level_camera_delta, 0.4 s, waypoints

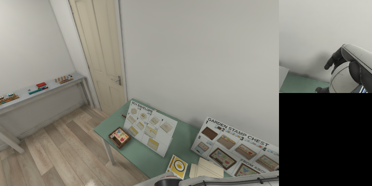R 930 619 218, 5 98 20, 77 -16 61, 40, tips 21 24 176, 21 109 178, 9 62 106, -14 57 94, -30 55 85. Base. Camera 845, 0 57 82, 100 0 0

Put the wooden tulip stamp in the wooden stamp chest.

R462651498498500521499r500500500l500500500
